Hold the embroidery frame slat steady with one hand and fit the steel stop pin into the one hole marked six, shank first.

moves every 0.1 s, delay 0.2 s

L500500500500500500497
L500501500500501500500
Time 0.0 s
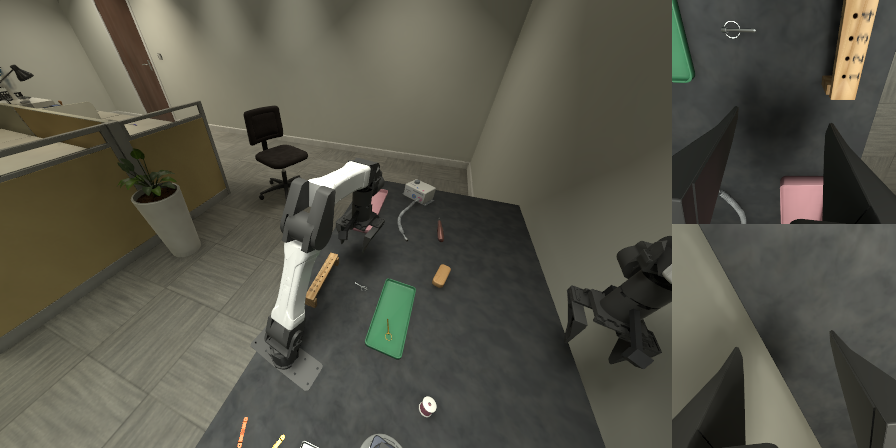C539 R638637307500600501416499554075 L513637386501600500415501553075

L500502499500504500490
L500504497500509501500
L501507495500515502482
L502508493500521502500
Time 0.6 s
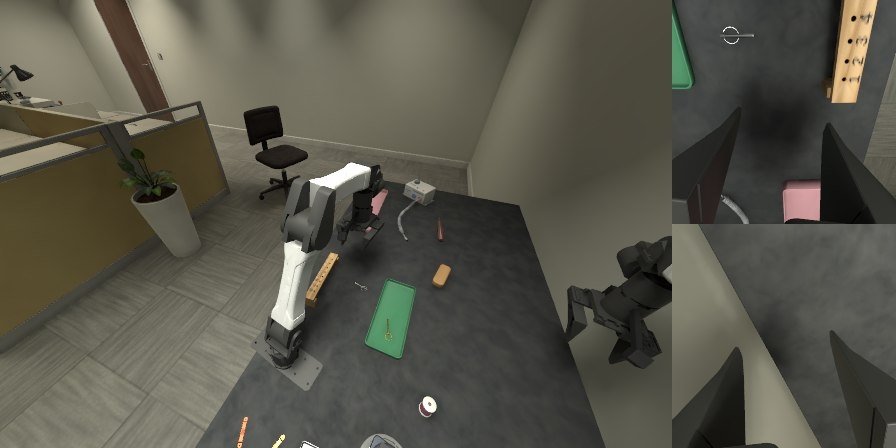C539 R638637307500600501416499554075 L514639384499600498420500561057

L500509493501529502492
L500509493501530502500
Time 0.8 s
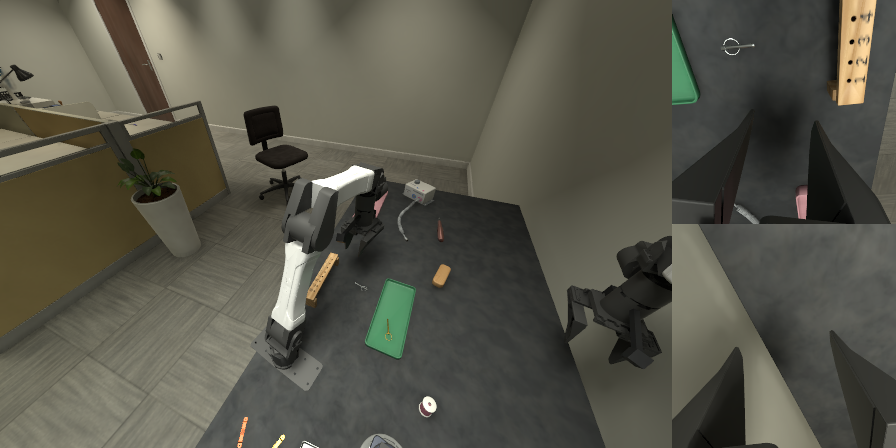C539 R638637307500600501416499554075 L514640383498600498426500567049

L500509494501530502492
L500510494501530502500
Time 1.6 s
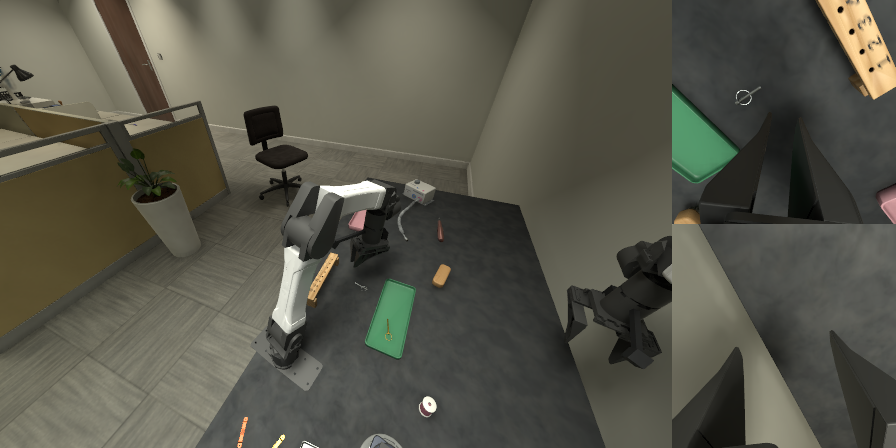C539 R638637307500600501416499554075 L514647374492600498474500597021

L502509496501529502500
L502509496501530502500
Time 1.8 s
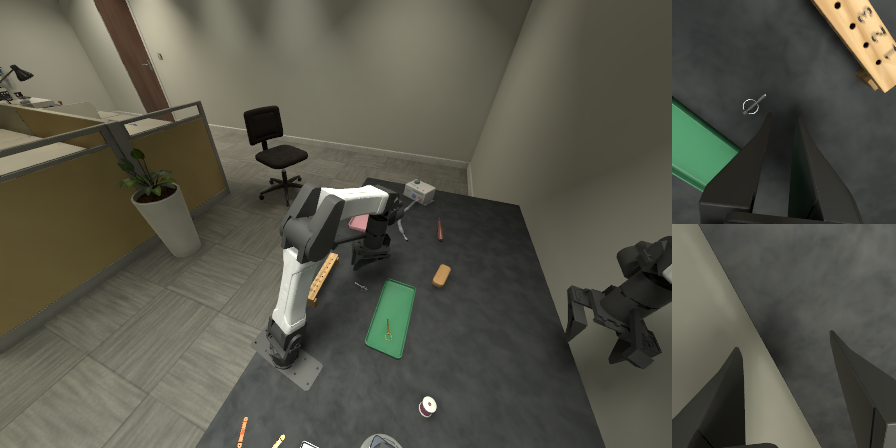C539 R638637307500600501416499554075 L514648373490600499487500599021

L502509496501530502500
L503508496501529502500
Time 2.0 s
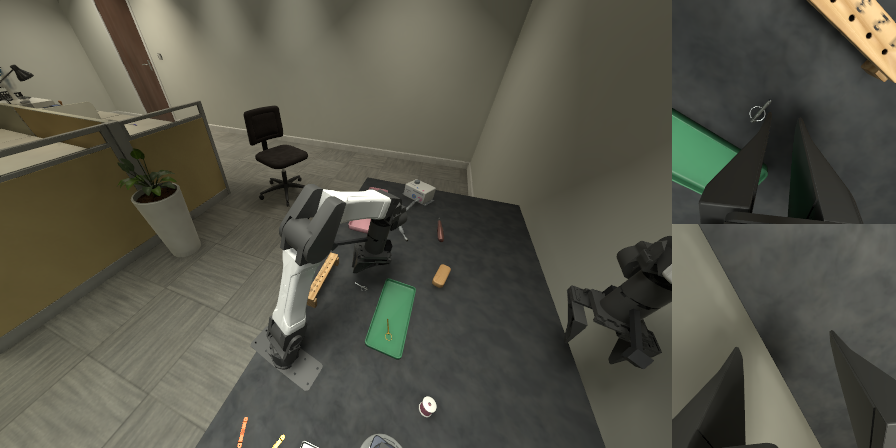C539 R638637307500600501416499554075 L514649372489599499496500600021

L504508497501527502500
L505506498502523501500
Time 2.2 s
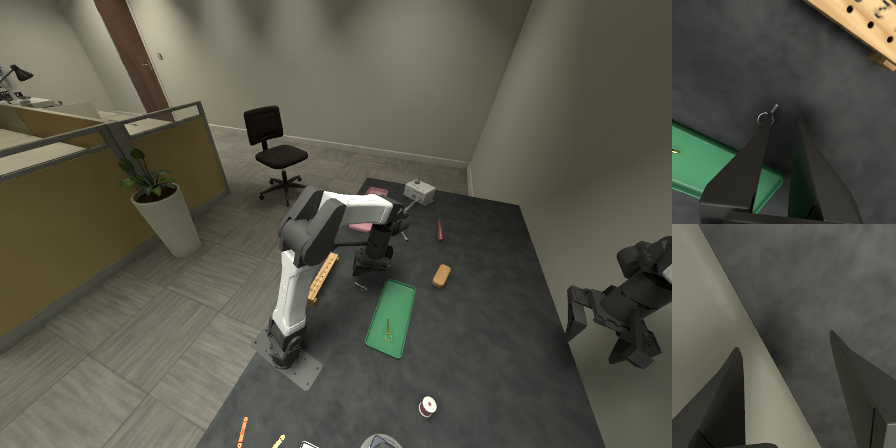C539 R638637307500600501416499554075 L514651370488599500510501599021

L504505500502518501500
L503503501502512500500
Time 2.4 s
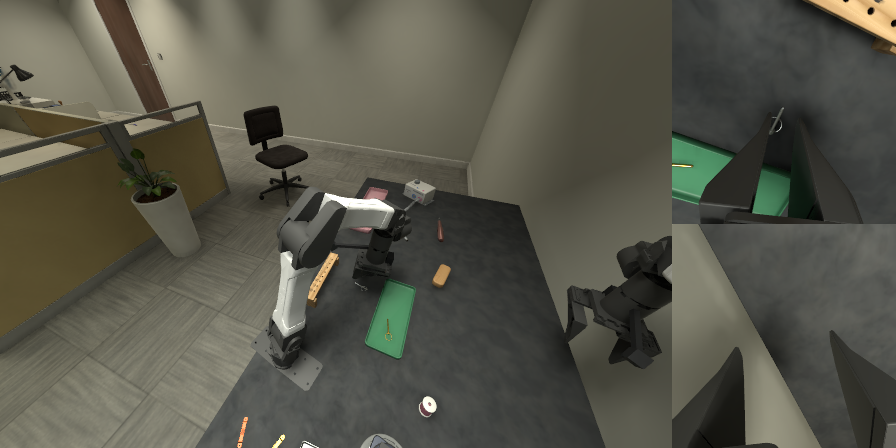C539 R638637307500600501416499554075 L515652369487599502522501597021

L502501503
hold
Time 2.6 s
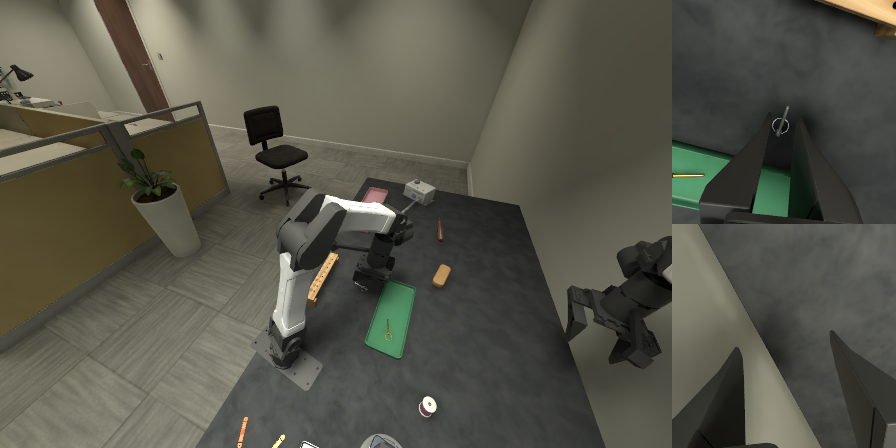C539 R638637307500600501416499554075 L515653368486599503530501595021

hold
L502500502
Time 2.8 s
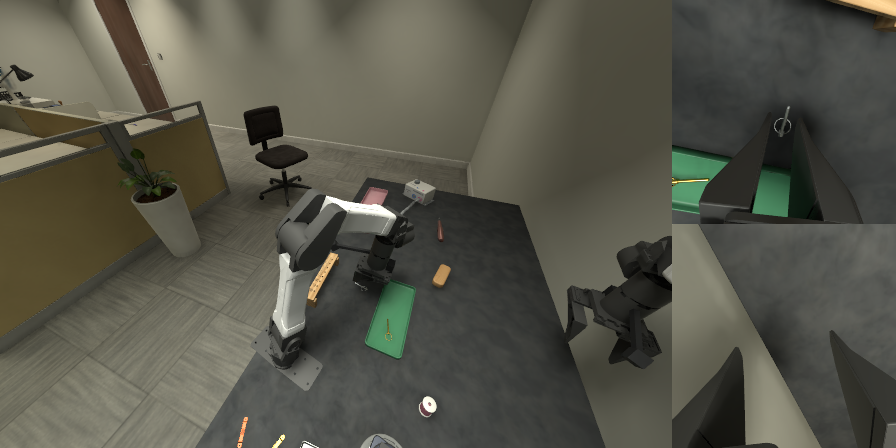C539 R638637307500600501416499554075 L515653368486599504533501594021

L505504501502501500500
L508509500503500501500
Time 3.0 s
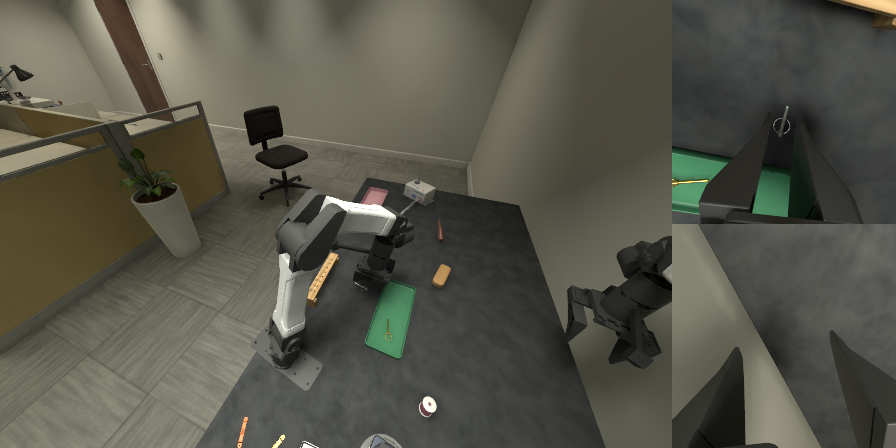C539 R638637307500600501416499554075 L516653368487599504534501594021

L511516500504499502500
L512521500504498502500
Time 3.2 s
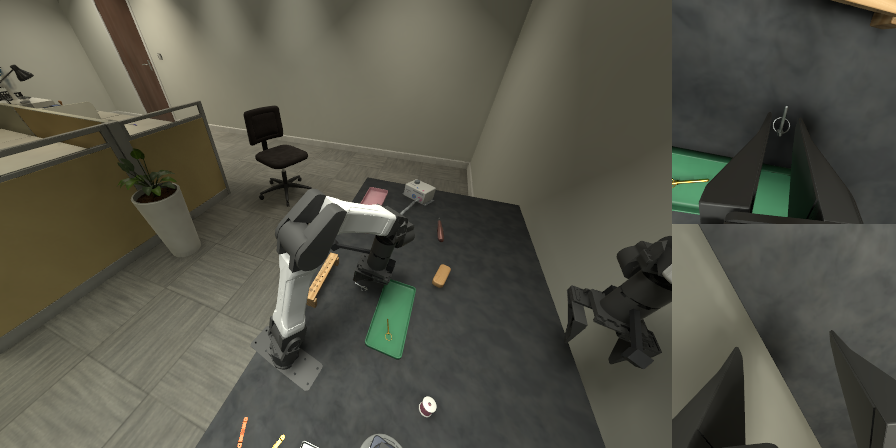C539 R638637307500600501416499554075 L516654368487599504535501594021

L510522502505497501500
L507519502
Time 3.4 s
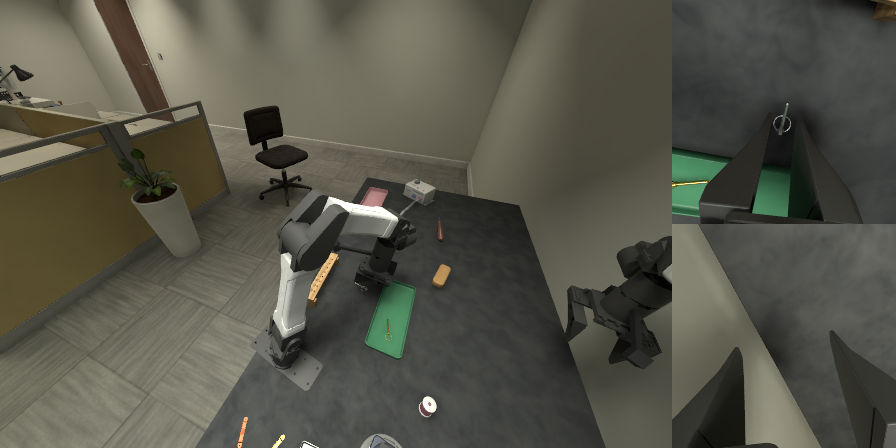C539 R638637307500600501416499554075 L517656368485599505535501594021

L505515504
L503511504
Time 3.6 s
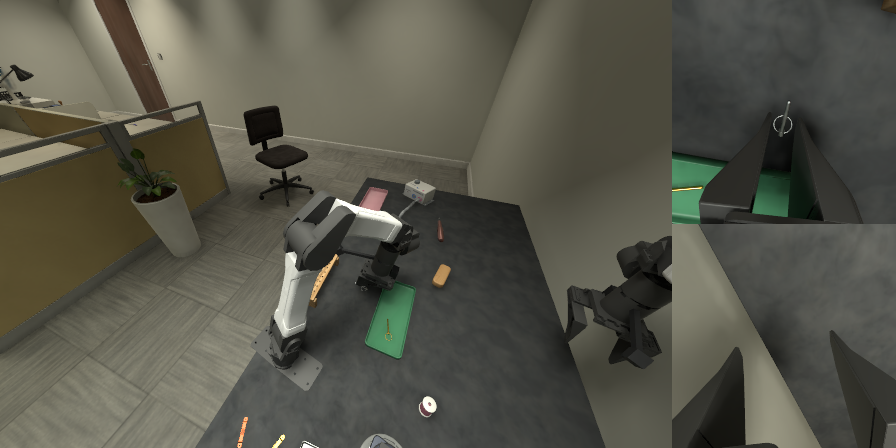C539 R638637307500600501416499554075 L519659367484599506534500594021

hold
L502505503
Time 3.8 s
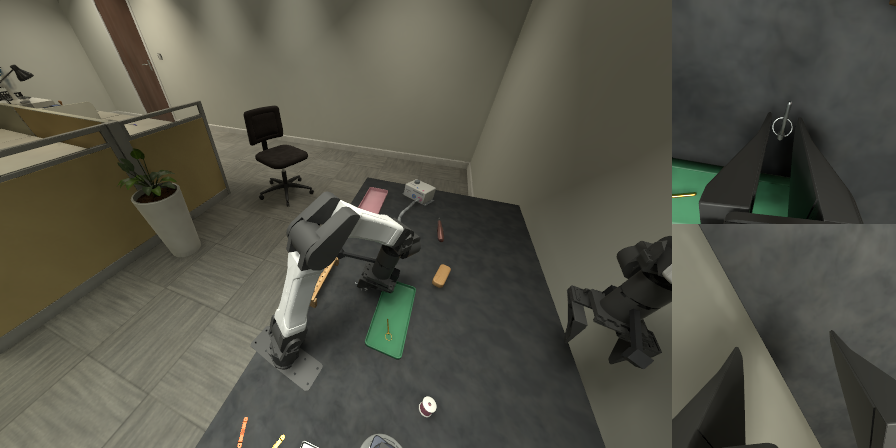C539 R638637307500600501416499554075 L519661367484598507534499594021

hold
hold
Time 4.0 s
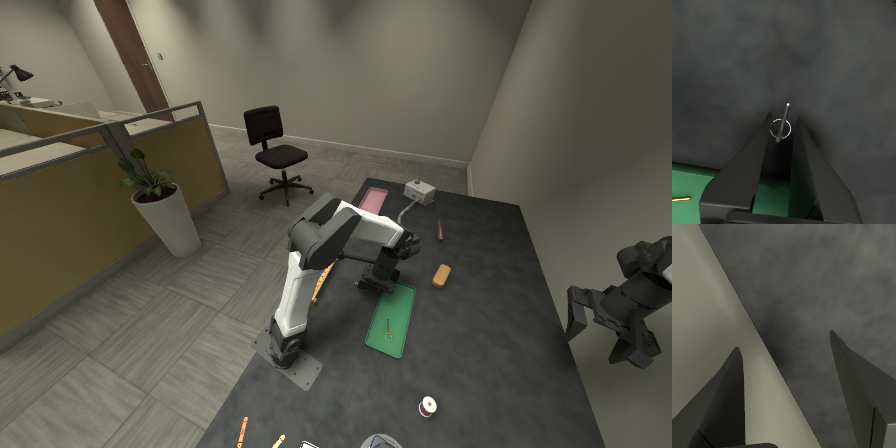C539 R638637307500600501416499554075 L520662368485599508533498594021

L500504500
L500505499
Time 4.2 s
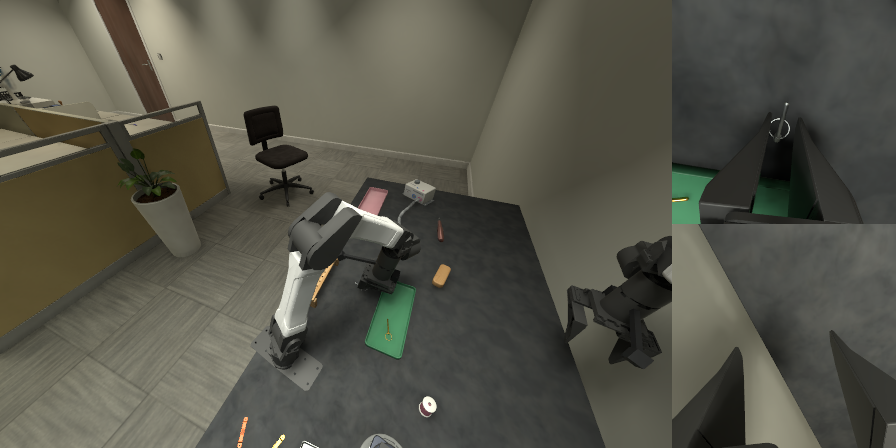C539 R638637307500600501416499554075 L520663368485599508533497594021

L500506499
L500504500
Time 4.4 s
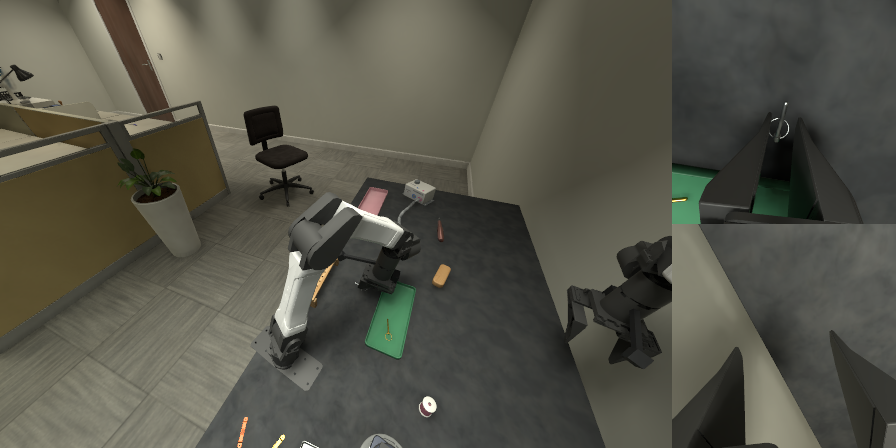C539 R638637307500600501416499554075 L520663368485599508533498594021

hold
hold
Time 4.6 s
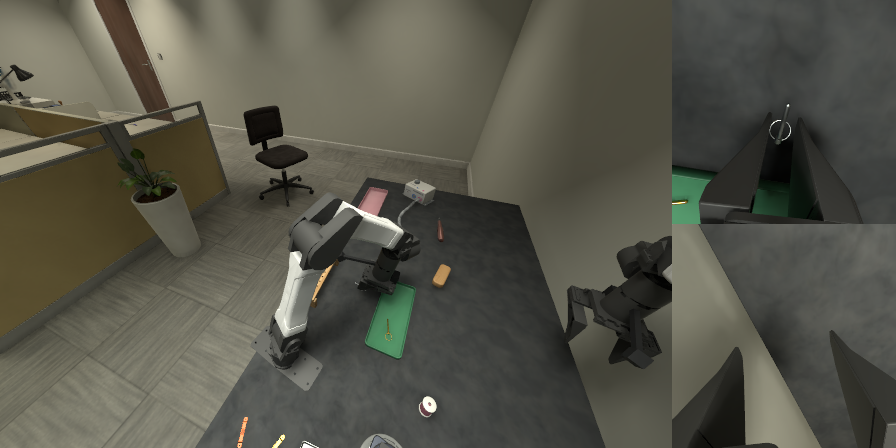C539 R638637307500600501416499554075 L520664367485599508533498594021

hold
L500501501501500501478
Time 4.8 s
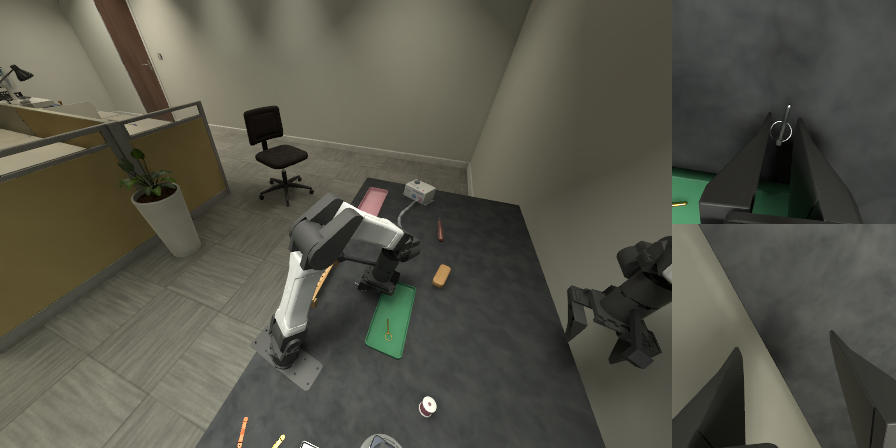C539 R638637307500600501416499554075 L520664367485599508533497594021

hold
hold
hold
